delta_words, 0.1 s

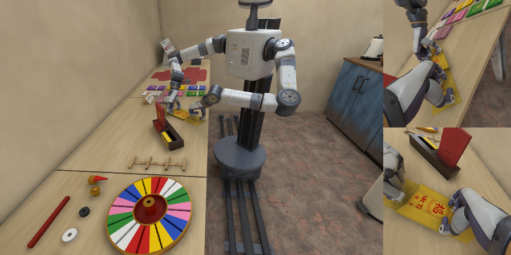R -120 521 991, 19 98 -10, -64 4 -77, 20, tips 17 22 106, 17 70 106, 6 43 74, -10 40 66, -21 39 60. L 14 523 913, -8 99 6, 76 11 -64, 14, tips 18 -26 110, 17 -66 107, 7 -44 75, -10 -40 66, -21 -39 59. Base. Camera 525, -2 54 84, 100 4 0

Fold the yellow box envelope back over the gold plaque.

R right 1 down 5 away 1 tipaway 1 open 3t501498501i499503503m500500500r500500500l500500499 L right 15 up 7 near 14 tipaway 0 open 5t500505501i500500500m500500500r500500500l500500500 B500500500
